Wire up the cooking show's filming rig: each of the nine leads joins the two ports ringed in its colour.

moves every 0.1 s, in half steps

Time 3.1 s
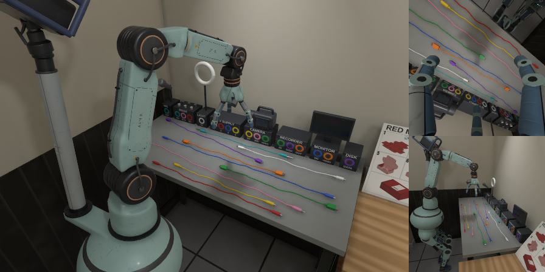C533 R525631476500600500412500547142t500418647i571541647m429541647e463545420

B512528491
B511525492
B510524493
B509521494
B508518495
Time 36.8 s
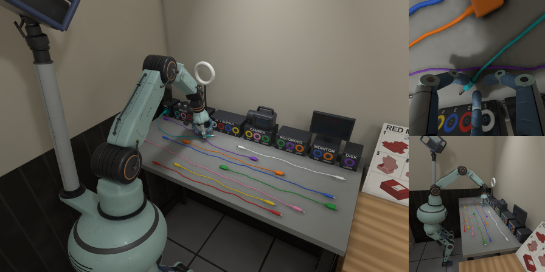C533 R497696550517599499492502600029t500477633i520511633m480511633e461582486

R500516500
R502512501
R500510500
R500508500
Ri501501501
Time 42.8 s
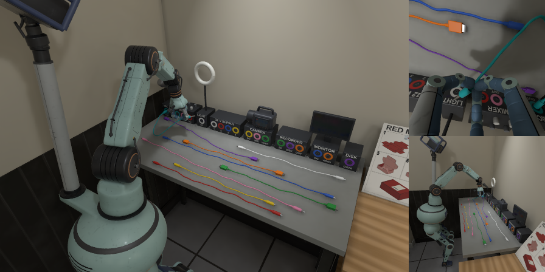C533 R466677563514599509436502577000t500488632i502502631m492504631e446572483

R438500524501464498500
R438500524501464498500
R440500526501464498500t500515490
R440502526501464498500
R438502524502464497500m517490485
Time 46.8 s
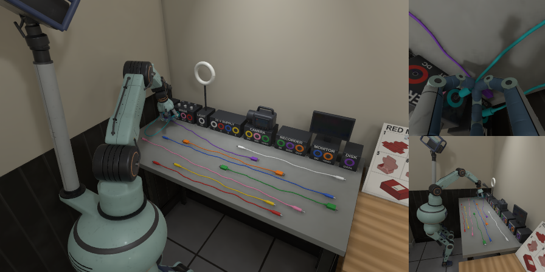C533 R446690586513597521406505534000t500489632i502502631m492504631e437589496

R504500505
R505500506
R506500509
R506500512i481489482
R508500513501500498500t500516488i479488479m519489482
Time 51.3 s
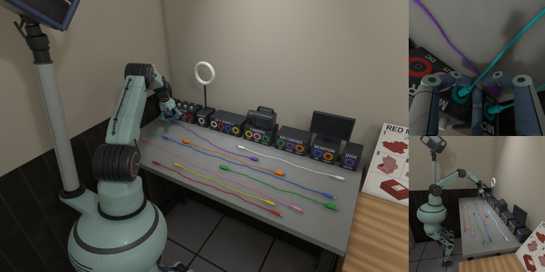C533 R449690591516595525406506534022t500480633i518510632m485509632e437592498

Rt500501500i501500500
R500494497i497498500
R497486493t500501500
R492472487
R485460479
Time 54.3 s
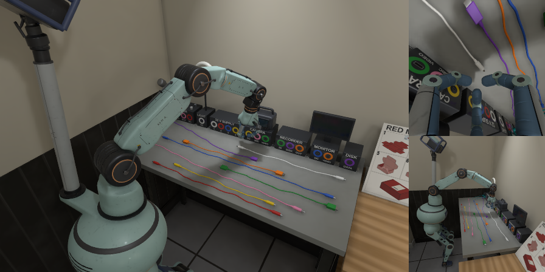C533 R547681520487599508402486513020t500481633i516509632m485509632e491586466

R510508493
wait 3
R500500500
hold
hold
R500508500t500497499i503502500m497502500
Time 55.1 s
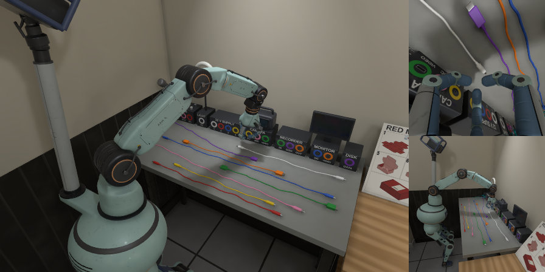C533 R548681519487599508402486513020t500481633i516509632m485509632e492587466

R500520500
R498538499t500497500
R497552498
R498552499
R500544500
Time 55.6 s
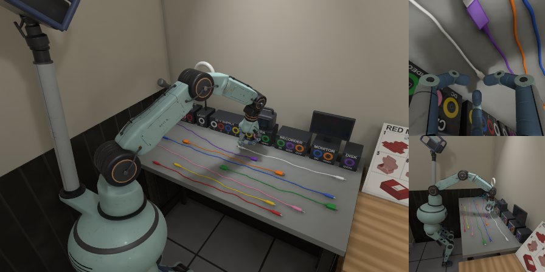C533 R547692519487599508402486513027t500478633i519511632m482511632e494591468

R500532500
R500522500
R500516500
R500514500
R500510500
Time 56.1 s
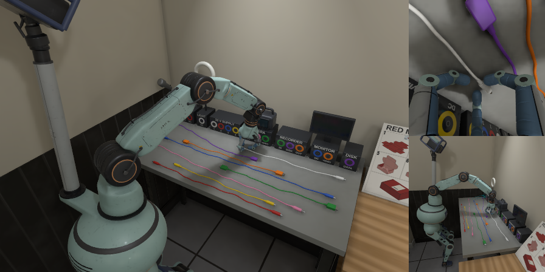C533 R548698519487599508402486513027t500478632i519511632m482511632e495595469

R500508500
hold
R498506499500500500500
Rt500499502
hold
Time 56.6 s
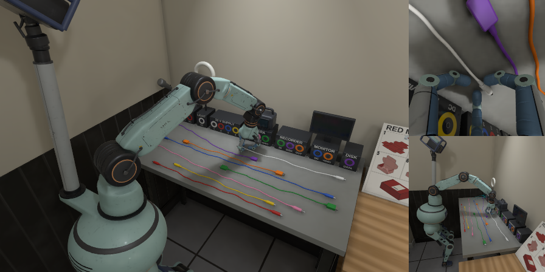C533 R548698519488599508402487513026t500479631i519511632m482511632e495594469

Rt500504502i496498500m504498500
hold
Ri496498500m504498500
Rt500502501i496497500m504497500
Rt500502501i496497500m504497500
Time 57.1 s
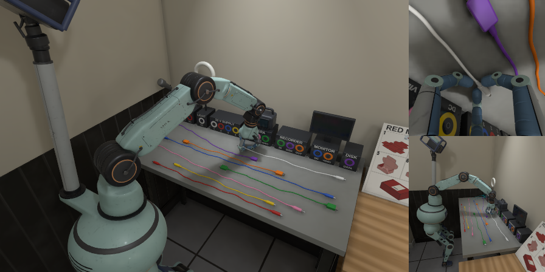C533 R548699519488599508402487513015t500485631i514508633m486508633e495594469

Rt500502501i496497500m504497500
Rt500503501i500501500m501500500
Rt500503501i501501500m500501500
Rt500503501
Rt500503501
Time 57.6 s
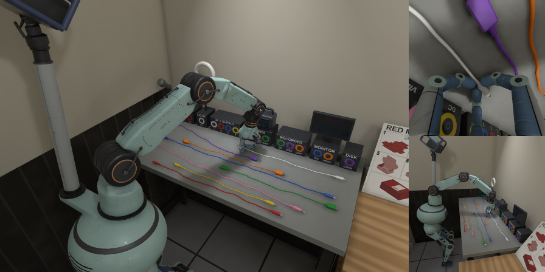C533 R548699519488599508402487513011t500489632i514508633m487507633e495595469

Rt500503501
Rt500504501
hold
Rt500504501
Rt500504501
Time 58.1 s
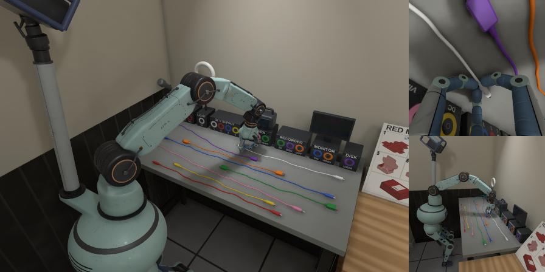C533 R548699519488599508402487513008t500494632i514508633m487507633e495595469

Rt500504501
Rt500508493i487492490m513492490
Rt500516484i475485477m525486476
Rt500522476i469481464m530483465
Rt500519482i474483473m524486474
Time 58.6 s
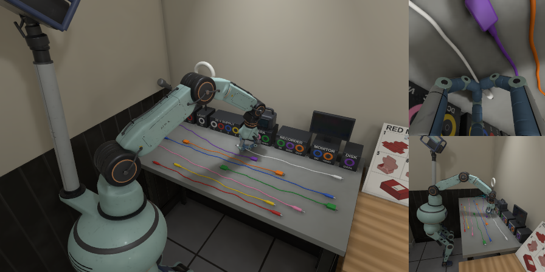C533 R547699519487599508402486513000t500498630i510507630m492505629e495595469

R500498500t500515487i478486480m520488481
R500494500t500514488i479486481m520488482
R500486500
R500476500t500515487m520488481
R500468500t500516487
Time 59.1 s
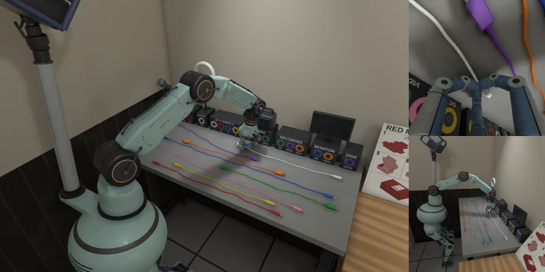C533 R547695519487599508402486513000t500498631i510507631m493504630e494593468

R500452500
R500436500t500516486i478486479
R500434500m521488480
R500440500
R500458500
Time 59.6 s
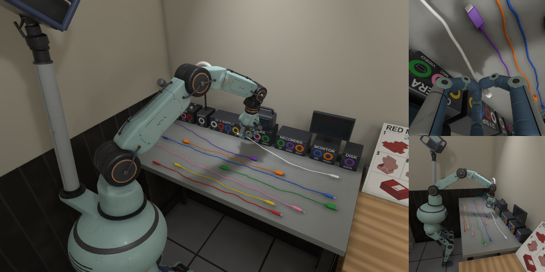C533 R547679519488599508402487513000t500498631i510507631m493504631e491586466

R500472500
R500484500
R500490500
hold
hold
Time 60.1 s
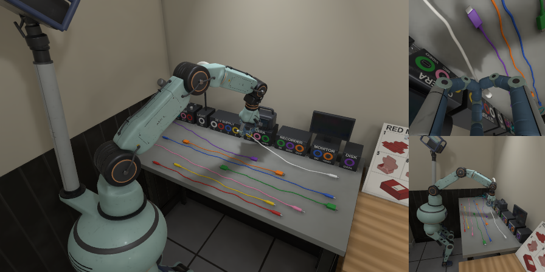C533 R547676519488599508402487513000t500498631i510507631m493504631e490584465

hold
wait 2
R495500504500504500500
R485500507500508500500
R475500511498516499500
R463500517498524499500
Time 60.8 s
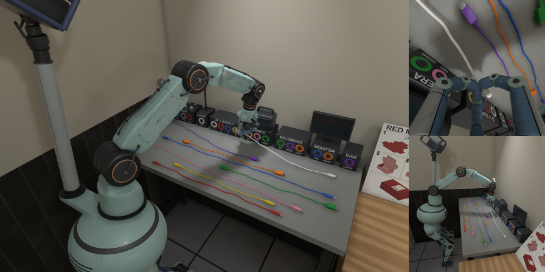C533 R544676520488599509403487520000t500498631i510507631m493504631e488582465

R449500523500530497500
R444500523500534497500
R441500524498536499500
R440500526498538499500
R440500526500536497500t500517485i477485477m522487478
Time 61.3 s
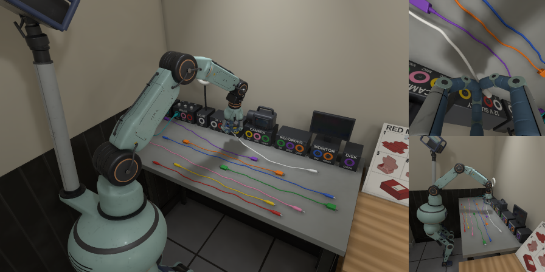C533 R529677527494599511414489550000t500498631i510507631m493504631e479574467

R440500526501536498500t500516486i478486479m521488480
R440500526500538500500
R441500527500538500500
R441502527501538498500
R440500526503538500500
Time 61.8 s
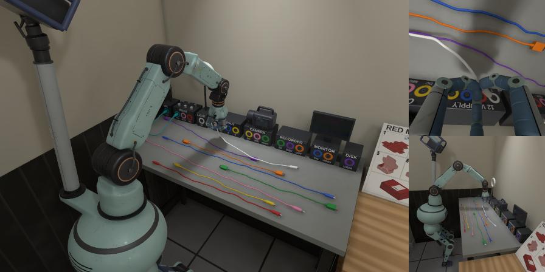C533 R513677534500599513437490577000t500498631i510507631m493504631e469568468

R440500526503536500500
R440500526503536500500
R441500524504536501500
R441502524504536501500
R441502527504538501500
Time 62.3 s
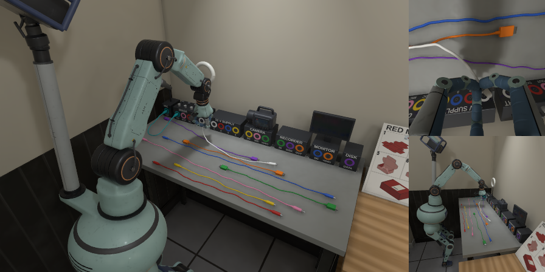C533 R496677541505599516466487593000t500498631i510507631m493504631e460564469

R440500528504538501500
R441500527504536501500
R442504525504536501500
R450516525504532501500
R462530529504528501500
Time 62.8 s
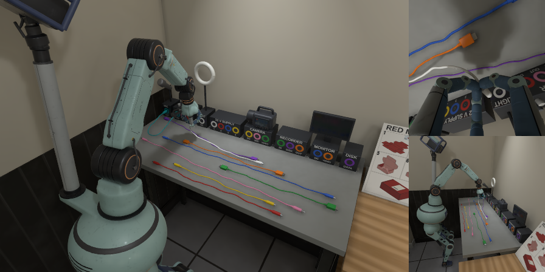C533 R481679548510598517499483599000t500498631i510507631m493504631e453564473

R482542529504518501500
R499548522
R507542515502502501500
R507530510
R504518505
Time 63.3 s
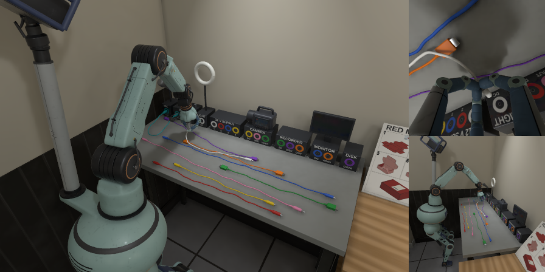C533 R480689554511598518508481598000t500498631i510507631m493504631e453571480

R502508504
hold
hold
hold
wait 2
R505500506
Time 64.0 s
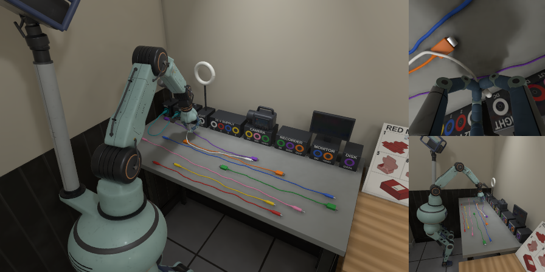C533 R480690554511598518508481598000t500498631i510507631m493504631e454572481

R511500515
R516498526498498499500
R521496532
R521498530
R517498524501498498500
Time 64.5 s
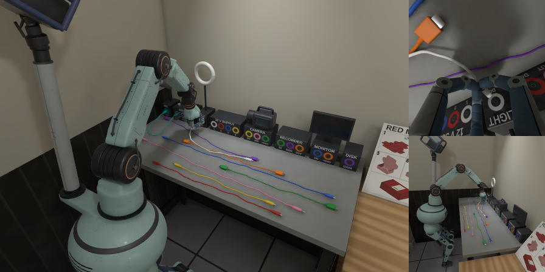C533 R484690561511598517507482598000t500498631i510507631m493504631e456577484

R513498519
R509498514
R506500509
R504502505
R504502505
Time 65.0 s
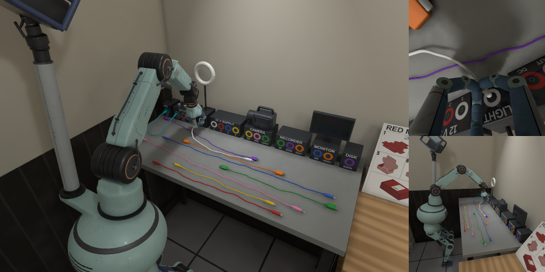C533 R487690564512598518506481598000t500498631i510507631m493504631e456579486

R504502505
hold
R502500504
R504500505
R504500505t500517485i476485477m522488478
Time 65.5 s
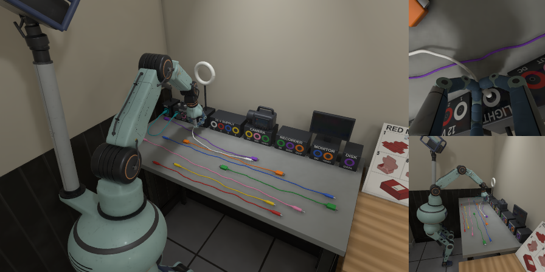C533 R487690565512598518506481598000t500498631i510507631m493504631e457580486

Rt500520482i474484473m524486474
Rt500522479i472483468m526485469
Rt500523477i471483466m527485467
hold
Rt500522478
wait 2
R504500505504500498500
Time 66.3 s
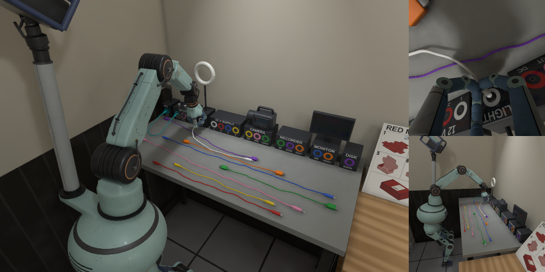C533 R487690565512598518506481598000t500498631i510507631m493504631e457580486

R505500506509500494500
R506500509510500493500
R506498509509500494500
R506498512509502494500
R508498513508500496500
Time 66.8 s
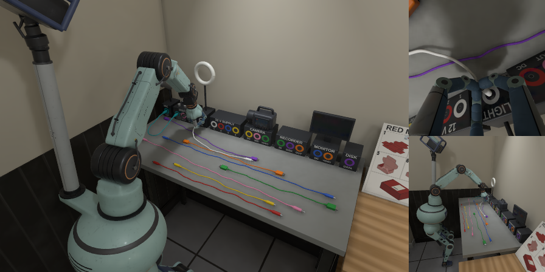C533 R488690566517595525505473596000t500498631i510506631m493504631e456578485

R507498515507500497500
R508498516505500496500t500523478
R508498516505500496500
R508496513507500497500
R509496514507500497500
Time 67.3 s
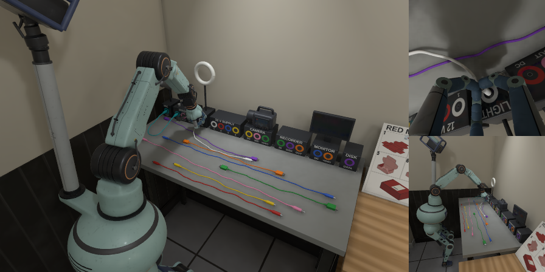C533 R488690567519594530504469595000t500497631i510506631m493504631e456578485

R510498517505500496500
hold
hold
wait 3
R509496514
R507496510
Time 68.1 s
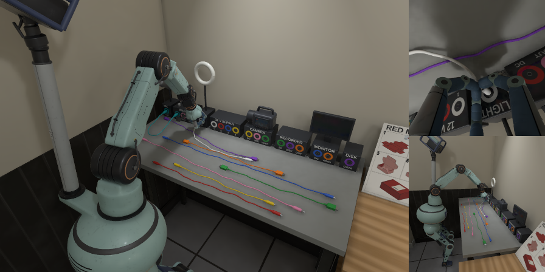C533 R488690567521593531503468595000t500497631i510506631m493503631e455577484

R505496506
R502498504
R502498501
R500498497
R498498496i471483466
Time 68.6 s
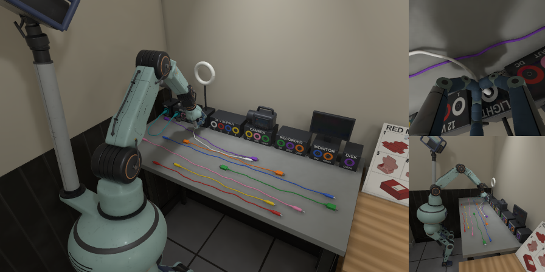C533 R488690567521593532503467594000t500498631i510507632m493504631e455576484

R498498496
R498498496
hold
Rm528484466
hold
Rt500522477
Ri471482465
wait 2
Rt500519480i473483469m526485470
Rt500506491i484489485m514491486
Rt500489500i500498497m498501498
Rt500483502i506503501m491505502
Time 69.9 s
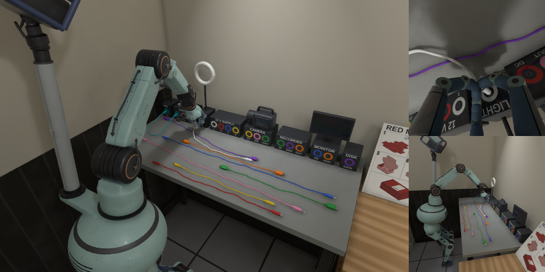C533 R488690567521592532503467594001t500496631i511505632m492503630e455576484

Rt500483502i506505501m492506502
Rt500486502i506504501
Rt500496500i502501500
Rt500501500
R498496499t500503500
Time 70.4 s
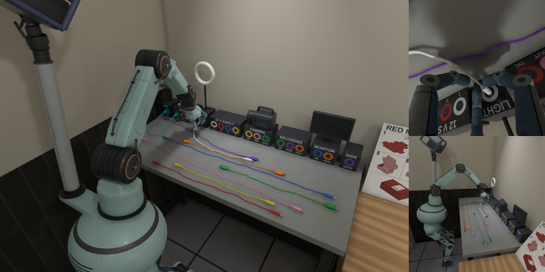C533 R488690566521593532503467594022t500479633i517510632m485509632e455576483

R496486495
R492474487
R487462481
R483450468499504502500
R485442452499508504500
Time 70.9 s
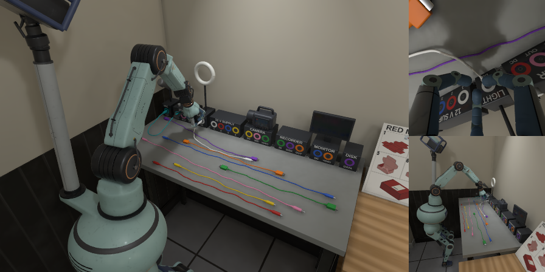C533 R485681562521593532504467594021t500481633i516509632m484509632e453569478

R497450446498516506500
R520472448499526509500
R537492453497532510500
R543498457497534510500
R542500459497534510500
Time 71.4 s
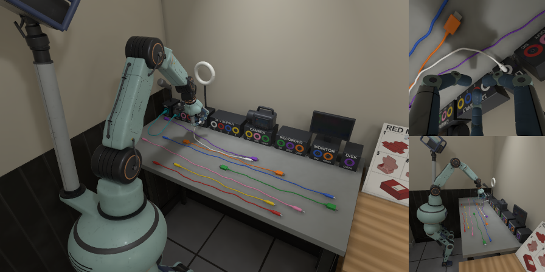C533 R491674548520595526529469590021t500481633i516509632m484509632e454561469

R543500457497534510500
R544500460496534509500
R544502460496534509500
R545502458497536508500
R543500457498536506500
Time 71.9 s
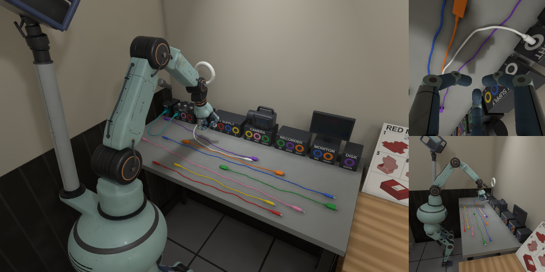C533 R503675536518597517560475576021t500481633i516509632m484509632e458561466

R543500457496536505500
R543500457496534505500
R542500459496534505500
R544500460496536505500
R545502458496536505500
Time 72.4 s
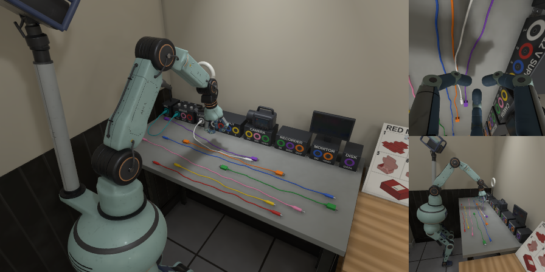C533 R515675524517598508583481553021t500481633i516509632m484509632e463561463

R545502458496536505500
R542500459496536502500
R542500459496536502500
R543500457496536502500
R543502457496534499500
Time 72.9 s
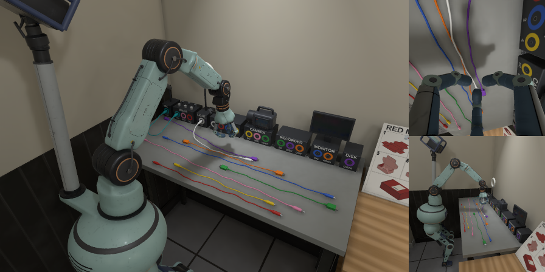C533 R527675513515599500597485521021t500481633i516509632m484509632e469563461

R547504455496534499500
R553510447496532499500
R553518447496524499500
R548524453498514499500
R536524464
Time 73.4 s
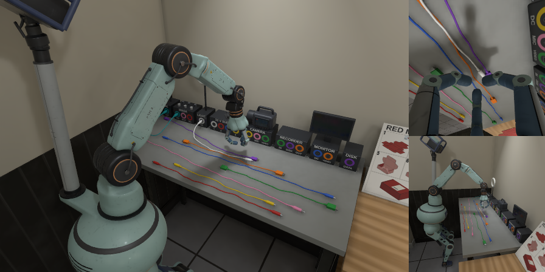C533 R541679499515599493599485497021t500481633i516509632m484509632e477566459

R523516475
R513508485
R509506491
R505504496
hold
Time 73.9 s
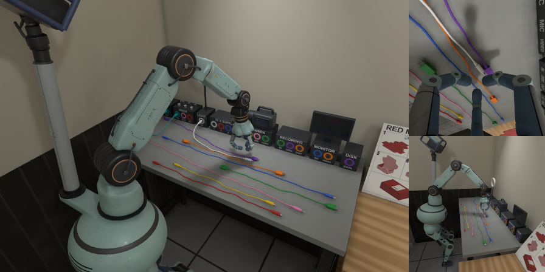C533 R545681495515599493599485497021t500481633i516509632m484509632e480568458

hold
hold
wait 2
R500508500
R497520500
R497538500
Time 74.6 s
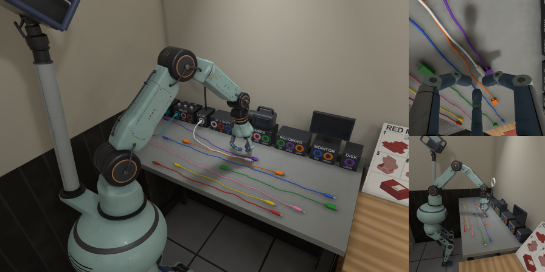C533 R544685495515599493599485497021t500481633i516509632m484509632e480569459

R499550502
R499552502499498502500
R499544502
R499532502
R498524499
